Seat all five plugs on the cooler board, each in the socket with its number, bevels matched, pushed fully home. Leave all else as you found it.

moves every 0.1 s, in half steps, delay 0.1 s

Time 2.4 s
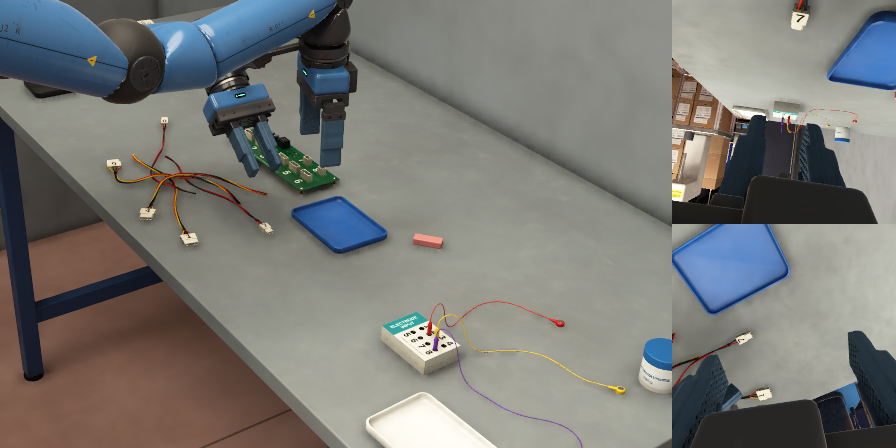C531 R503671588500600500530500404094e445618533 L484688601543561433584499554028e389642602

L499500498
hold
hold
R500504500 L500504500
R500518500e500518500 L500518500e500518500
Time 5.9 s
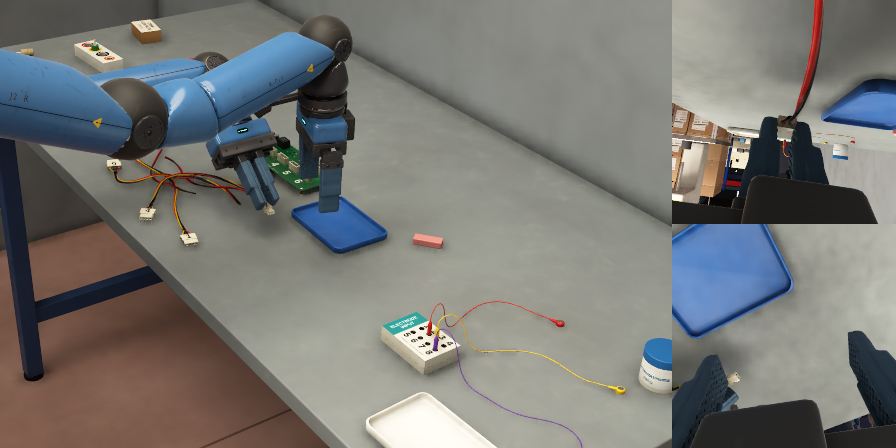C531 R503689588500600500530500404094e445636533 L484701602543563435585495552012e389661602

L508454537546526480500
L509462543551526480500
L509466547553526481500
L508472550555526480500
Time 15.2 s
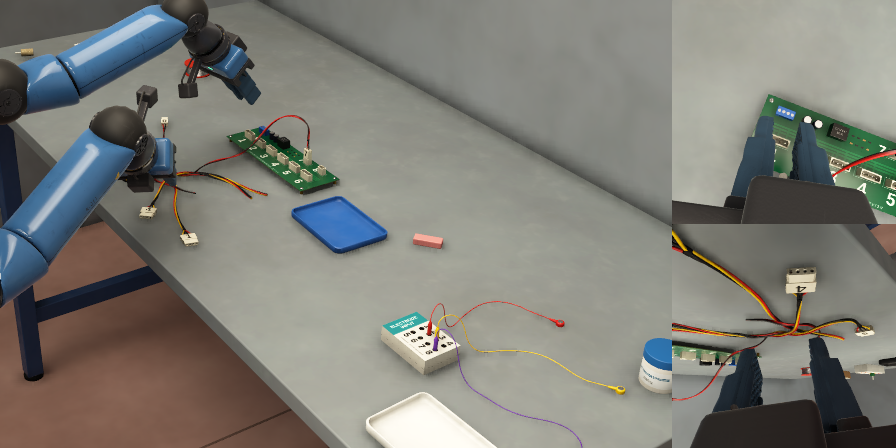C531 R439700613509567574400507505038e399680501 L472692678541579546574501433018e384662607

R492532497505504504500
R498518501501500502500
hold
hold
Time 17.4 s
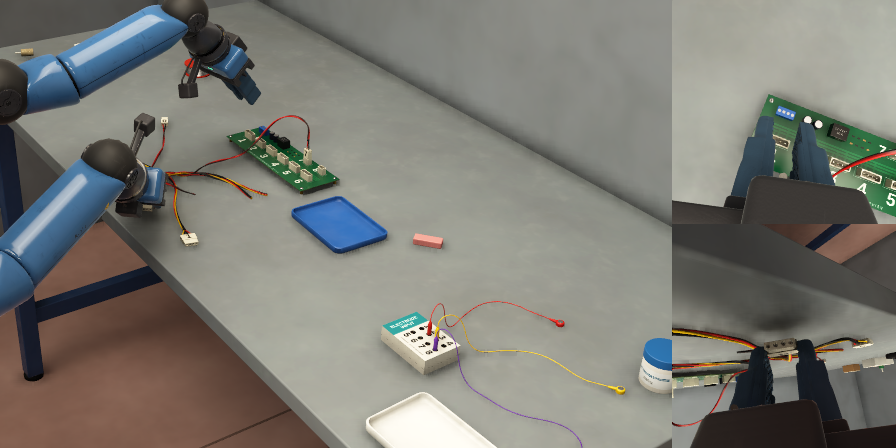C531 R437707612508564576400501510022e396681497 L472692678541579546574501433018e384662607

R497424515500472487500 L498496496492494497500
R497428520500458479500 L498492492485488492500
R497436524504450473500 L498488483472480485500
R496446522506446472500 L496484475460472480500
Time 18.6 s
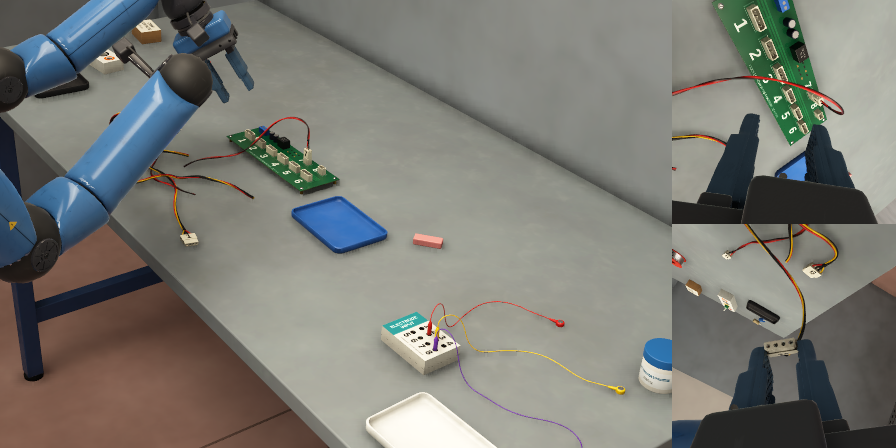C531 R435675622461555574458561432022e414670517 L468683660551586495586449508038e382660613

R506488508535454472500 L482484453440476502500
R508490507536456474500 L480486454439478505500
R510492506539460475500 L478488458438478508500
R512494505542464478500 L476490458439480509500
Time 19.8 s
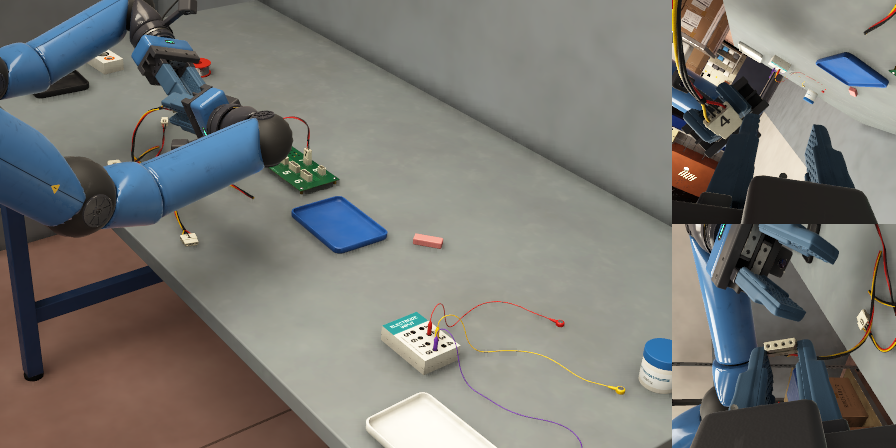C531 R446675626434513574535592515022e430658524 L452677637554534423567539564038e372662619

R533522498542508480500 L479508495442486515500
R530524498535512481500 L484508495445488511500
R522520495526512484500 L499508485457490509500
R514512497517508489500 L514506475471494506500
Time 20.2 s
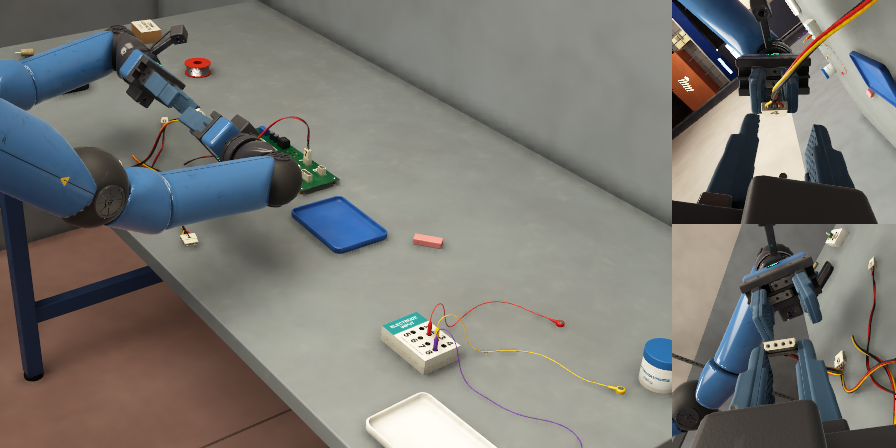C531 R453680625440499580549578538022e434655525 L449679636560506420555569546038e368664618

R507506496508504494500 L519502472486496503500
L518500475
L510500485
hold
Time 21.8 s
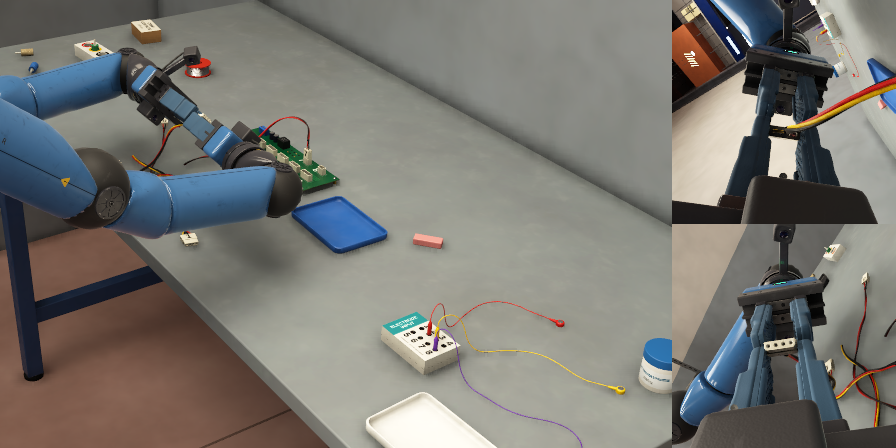C531 R454681625442498581554574540022e435655524 L455680626560499420553575539022e369667613

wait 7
R500500500500500500516
hold
hold
hold
hold
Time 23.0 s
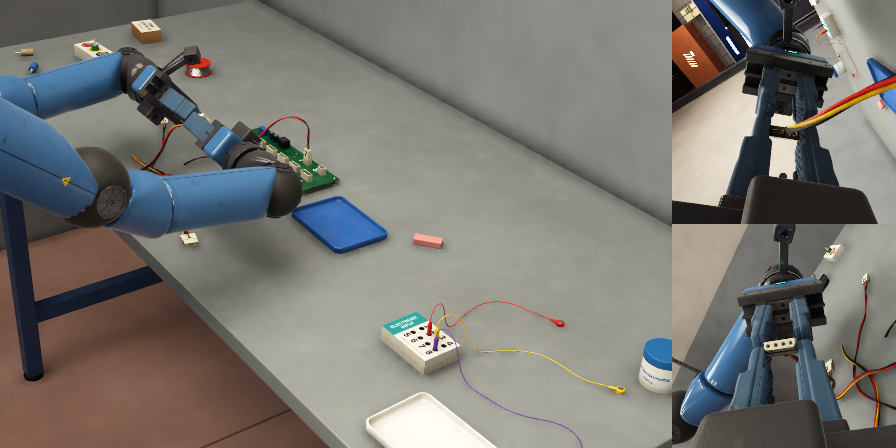C531 R454681625442497581553574540026e435655525 L455680626560500420553575540022e369667613

hold
R503500496 L496498502502500499500
R509500486 L494498505504502498500
R524498472 L497500506513504495500
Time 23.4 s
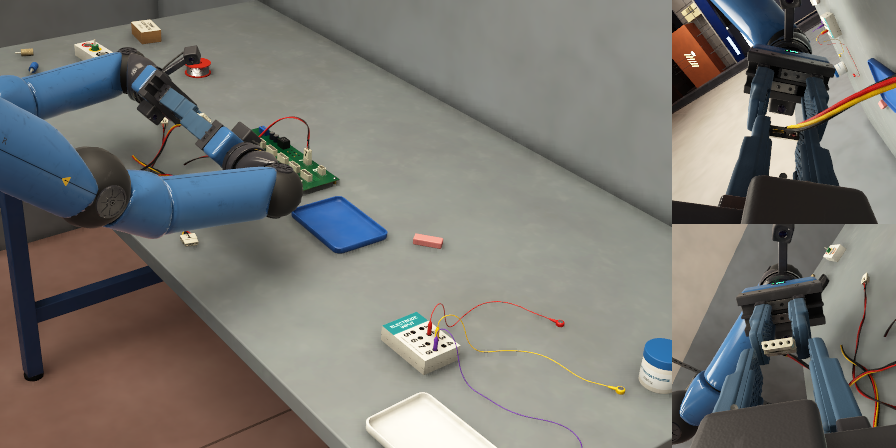C531 R455681625442498581553574540038e435655525 L455679627560500420553575540022e369667613

R538494457500502500500 L501500502528506492500
R551488451500506500500 L508500494539508488500
R557484450500508500500 L516502487551512485500
R553482459500508500500 L519502488556514482500
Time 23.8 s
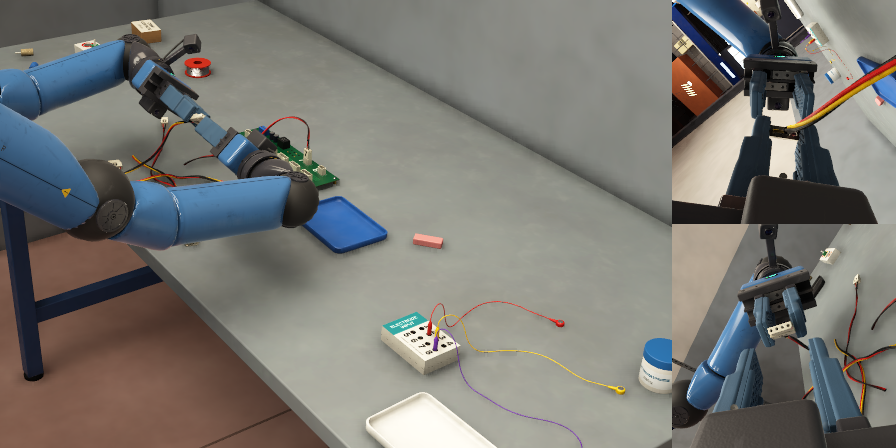C531 R463680616444498583554574539038e437657519 L455680627557511419559563550022e370666614

R540484472501506502500 L520504492558514481500
R522488486501504502500 L521508498558514481500
R507494496 L523508501558516481500
L523508506558516481500
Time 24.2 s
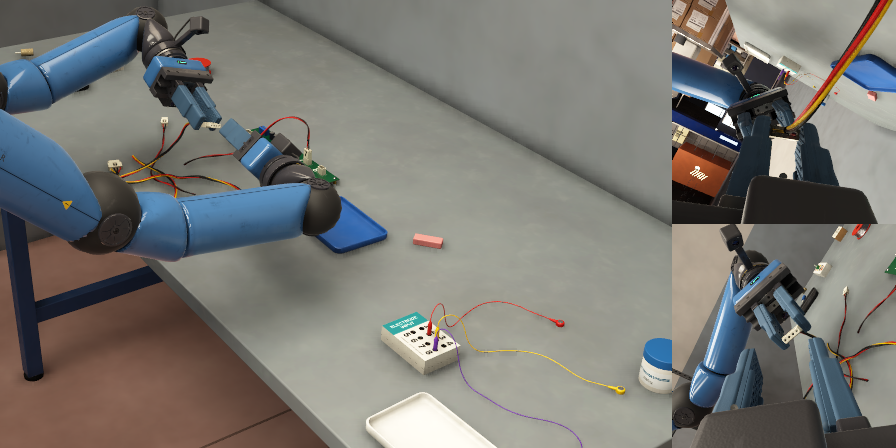C531 R472677610448497585556575536038e439658515 L460681625552539424572527563022e374665612

L524510508558516481500
L523510510558518481500
L524510515556520482500
L523510517556520482500
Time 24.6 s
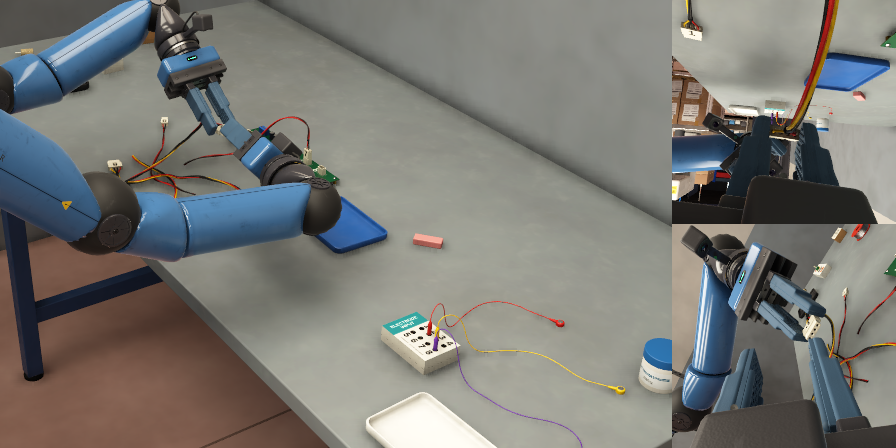C531 R472677610448497585556575536038e439658515 L465683627550562440582488556022e377664610

L523510522557522484500
L521512523556522486500
L520510526556524486500
L518510526557526488500
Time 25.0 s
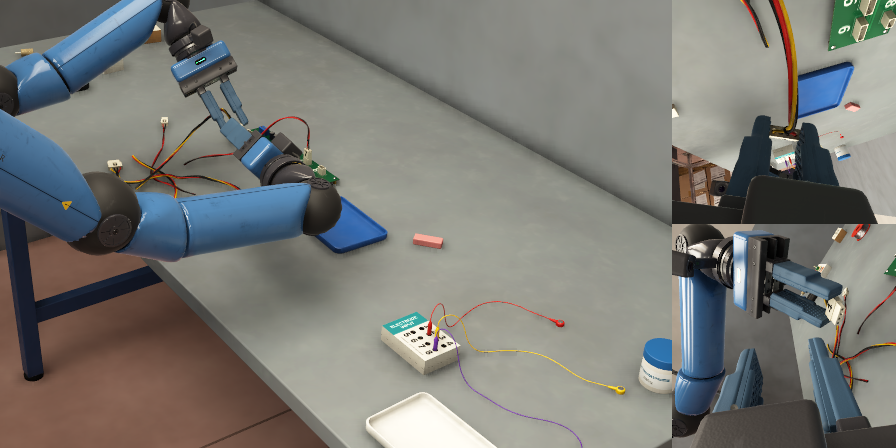C531 R472677610448497585556575536038e439658515 L470686632551577462586458529022e380664607

L518510529557526493500
L518508529556528495500
L515508528554530496500
L515508528555530498500
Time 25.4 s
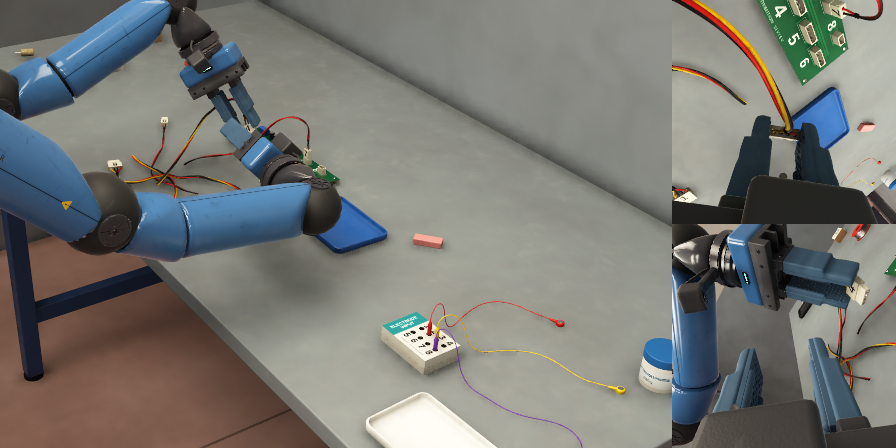C531 R472677610448497585556575536038e439658515 L475688638551585487585448490022e382665604

L513508529555530501500
L512506527554530503500
L511506526553532506500
L511508526552532509500
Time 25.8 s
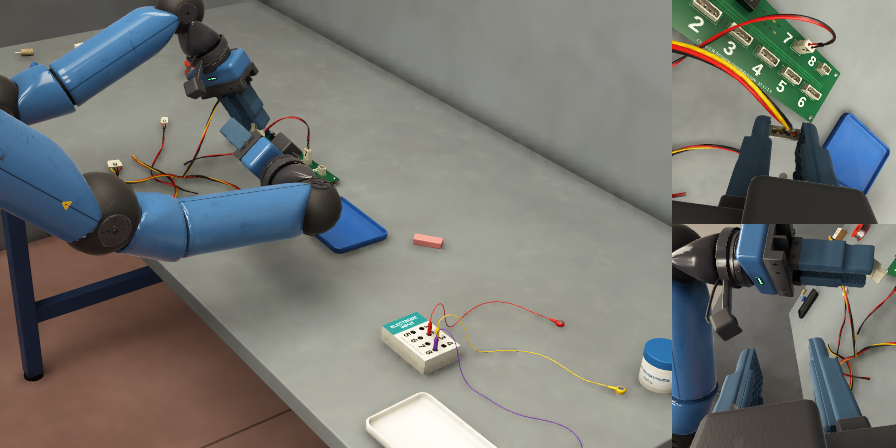C531 R472677610448497585556575536038e439658515 L478690644551586511577461450022e383666600

L510510524551532511500
L516516526544528511500
L526524527532522510500
L532534526521514505500
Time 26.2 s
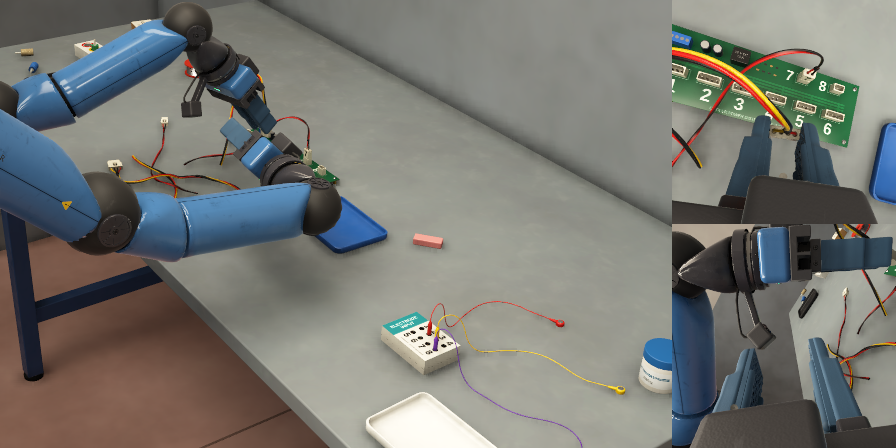C531 R472677610448497585556575536038e439658515 L481693650549582531563491423022e383666597

L531542524510506502500
L523538517
L509526509
R499498498 L501512502
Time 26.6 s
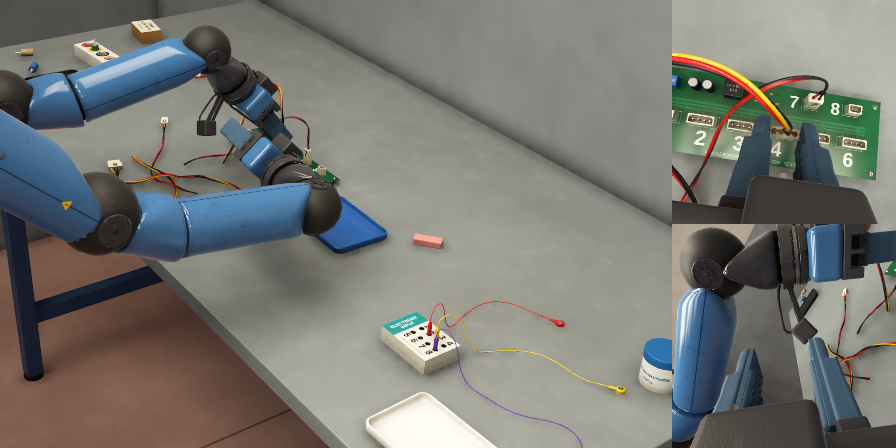C531 R472677610448497585556575536038e439658515 L487701655549580535558501419022e387663599

L497504499
hold
hold
hold
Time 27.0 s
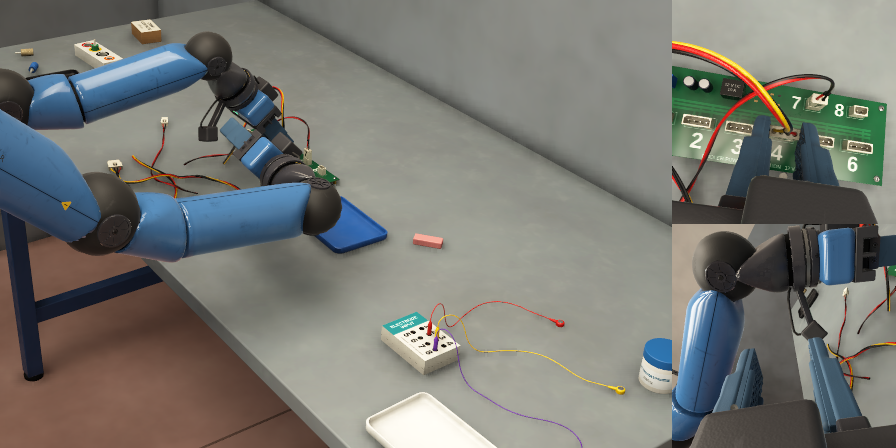C531 R472677609448497585556575536038e439658515 L487703656549580535558500419022e387663599

hold
L500502500
L500506500499500503500
L500506500
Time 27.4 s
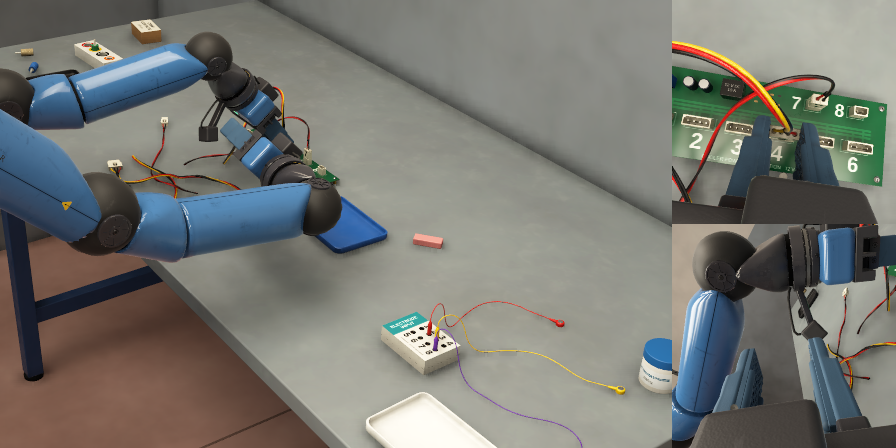C531 R472677609448497585556575536038e439658515 L487703656549580535558500419022e387663599

L500506500500500500500
L500510500
L499512498
L499510498
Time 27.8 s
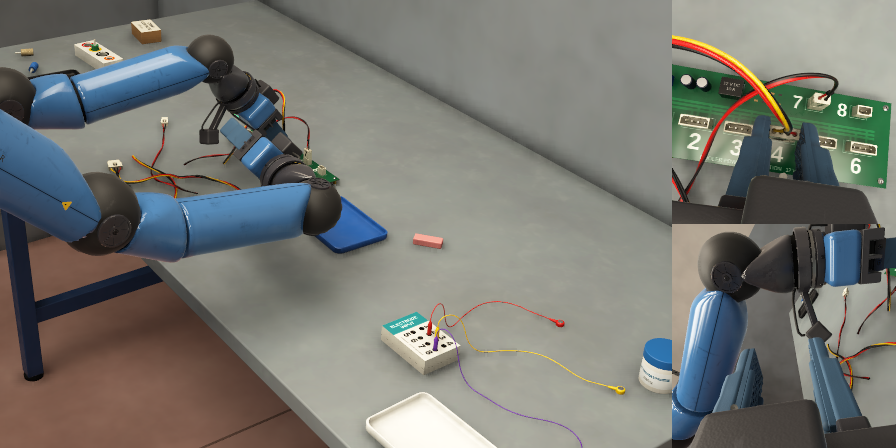C531 R472677609448497585556575536038e439658515 L488705656548580535558500419022e388662599

L499510498
hold
hold
L499520498497500504500
L497532499496500505500
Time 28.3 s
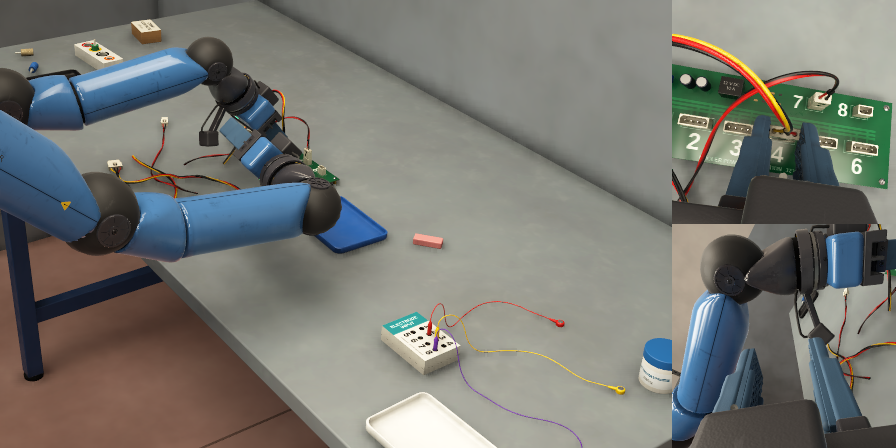C531 R472677609448497585556575536038e439658515 L488705656549580536558501419022e388662599

L496542497495500507500
L496550497493500508500
hold
R505506506500500500500 L496542497
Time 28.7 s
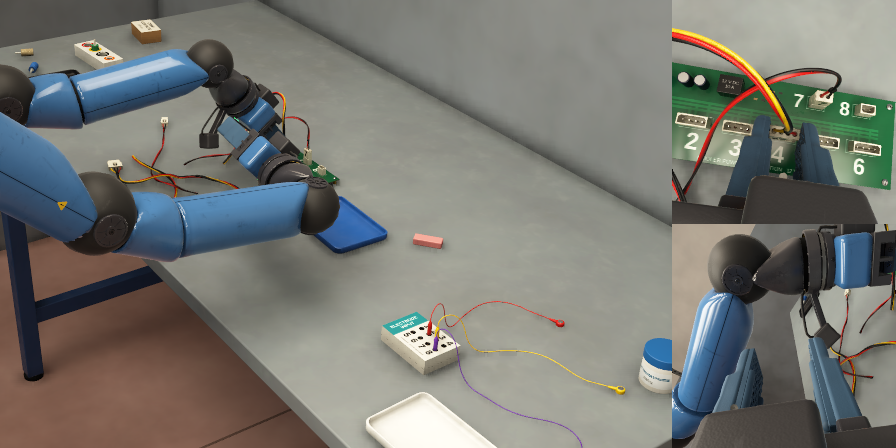C531 R471676609448497585556574537038e439658515 L488707656548580535558500419022e389661600

hold
L496538497
R506502503 L497524499496500505500
L500508500499500503500
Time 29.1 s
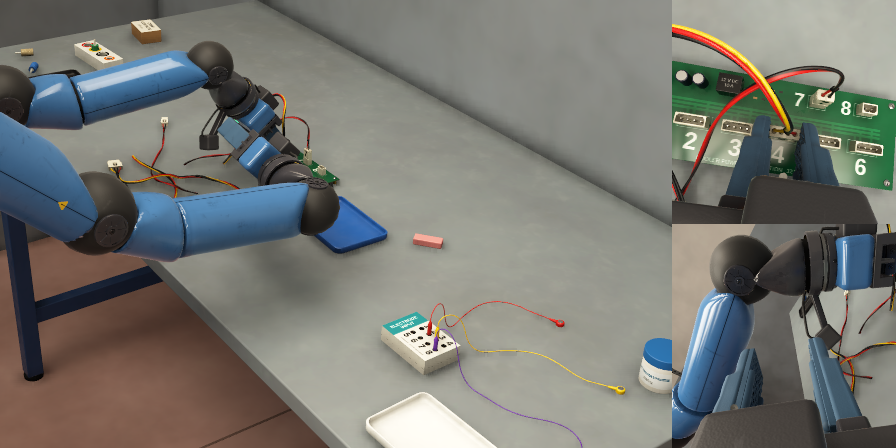C531 R471676609448497585556574537038e439658515 L488707656549580535558500419022e388662600

L500500500499500503500
L500496500500500500500
L500498500
L500500500500500500500
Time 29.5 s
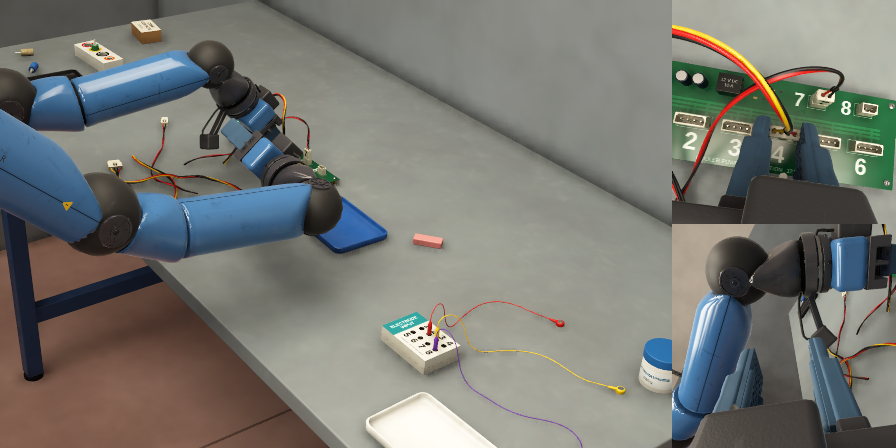C531 R472677610448497585556574537038e439658515 L488707656548580535558500419022e388663599

hold
hold
hold
hold
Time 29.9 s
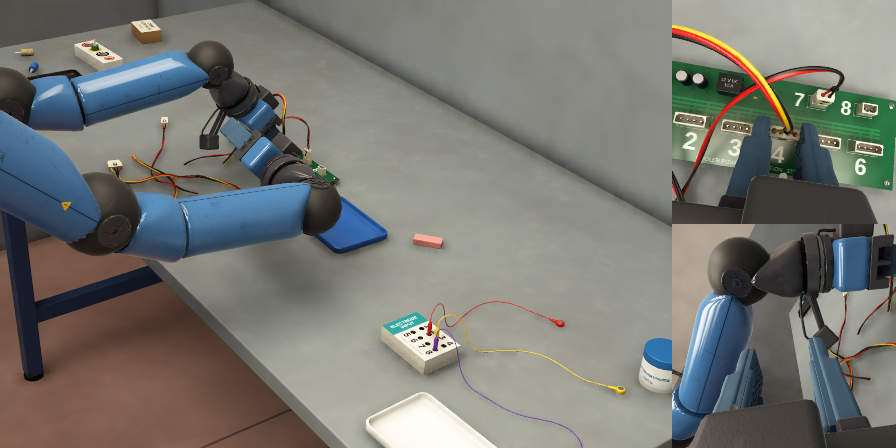C531 R472677609448497585556574537038e439658515 L488707656548580535558500419022e388662599

L500500500500500500510
L500498500500500500506
hold
L500496500
L499494498
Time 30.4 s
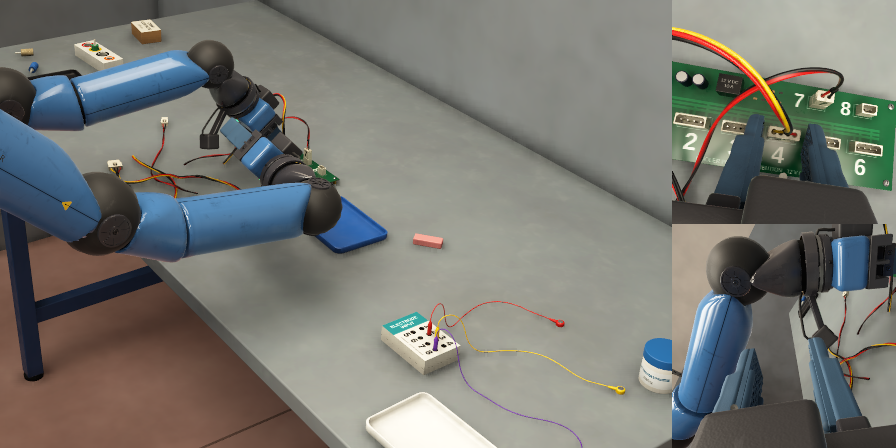C531 R472677609448497585556574537038e439658515 L488707656548580535558500419032e388662599

L496488497
L492474493
L485460490
L478446484
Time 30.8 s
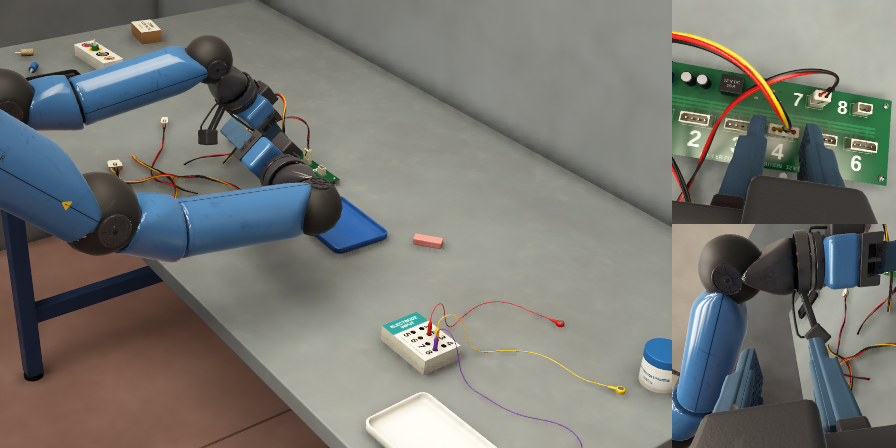C531 R472677609448497585556574537038e439658515 L487704655548580535558500419028e387663599

L475440482
L478452484
L485466490
L493484495
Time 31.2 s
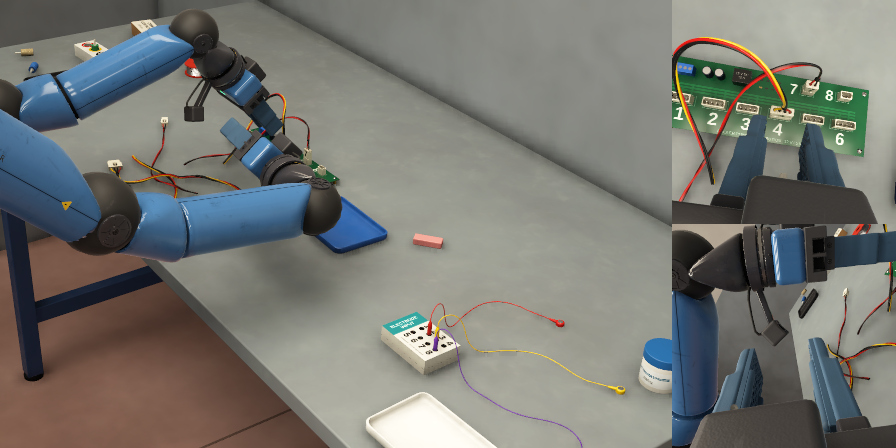C531 R472677609448497585556574537038e439658515 L482692652549580535558500419028e384666597

hold
L500500500
hold
L498498501
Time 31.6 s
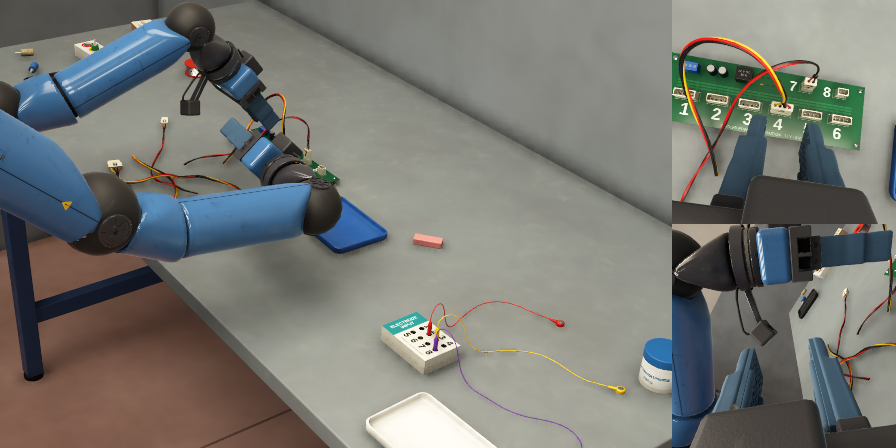C531 R472677609448497585556574537038e439658515 L481690651548580535558500419028e384666597

L495496507507506505500
L486492516515512510500
L476488528524522519500
L467488540533530528500
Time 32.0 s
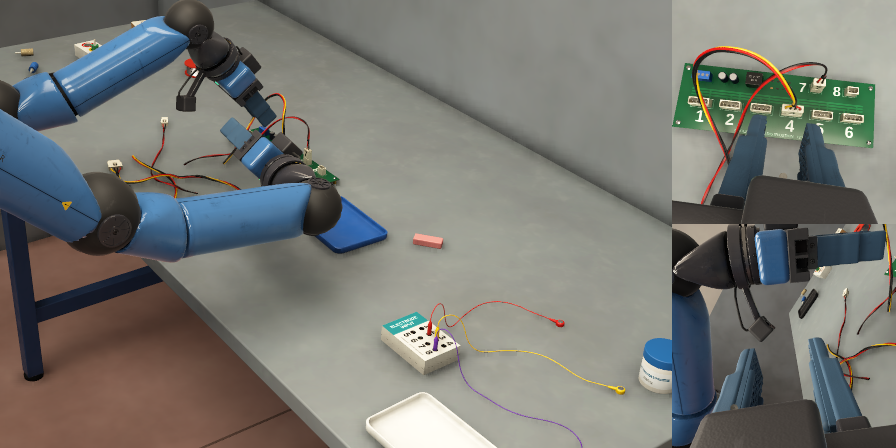C531 R472677609448497585556574537038e439658515 L479689654546580538552510415028e384666597

L462486547536534535500
L457488547537536540500
L455490548535536540500
L453494547534534543500
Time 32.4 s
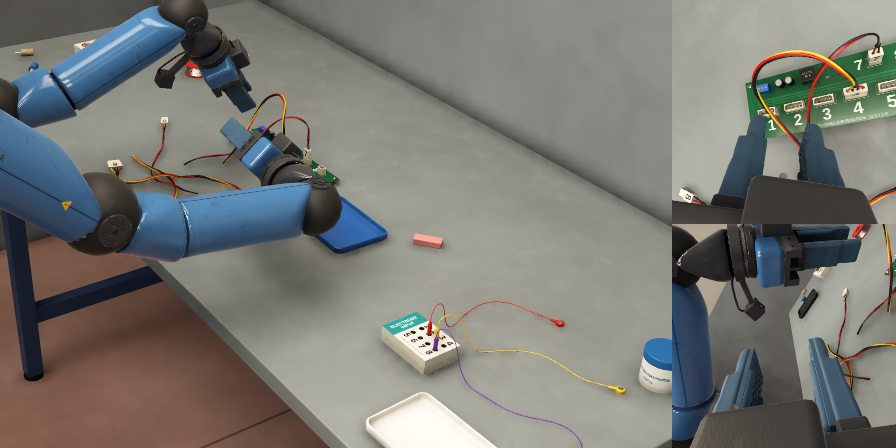C531 R472677609448497585556574537038e439658515 L470686664536580549521544413028e383666599

L452498546533534546500
L453502543531534547500
L453506543528534549500
L451508544526532550500
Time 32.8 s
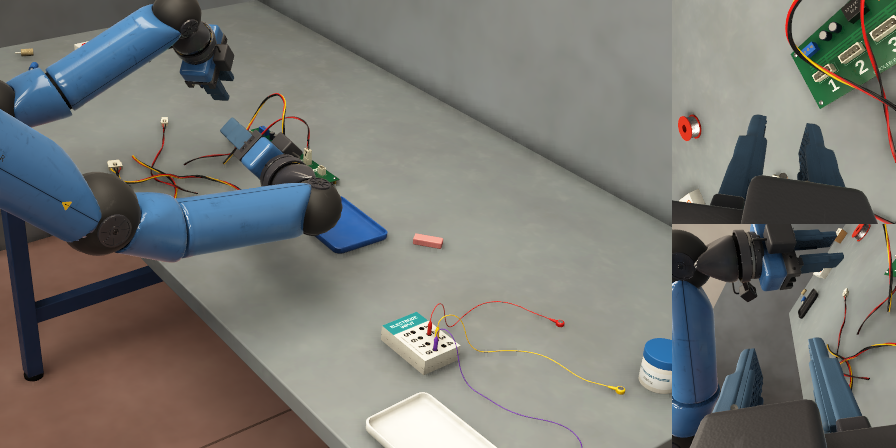C531 R472677609448497585556574537038e439658515 L460686674523576560479564426028e381667600

L452510541524532551500
L450512538521532552500
L451516535519532553500
L452520534517530554500
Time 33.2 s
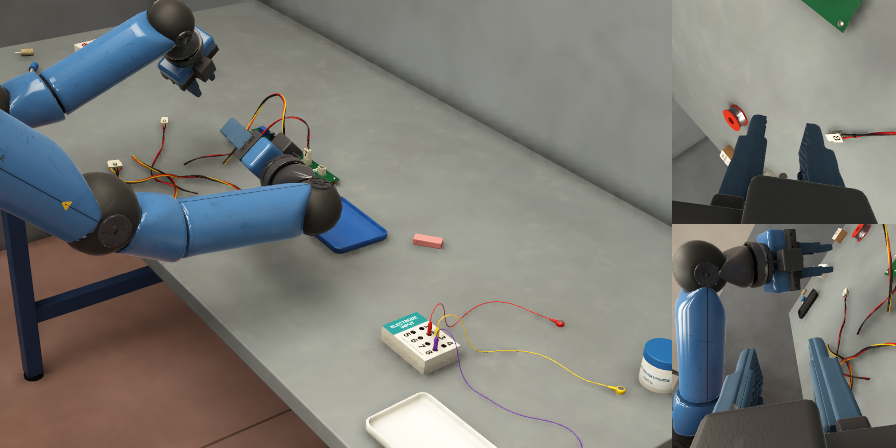C531 R472677609448497585556574537038e439658515 L449689683510572569438558448028e379668601

L452522534515530555500
L453526531514530556500
L455530526513530554500
L458532522510528553500
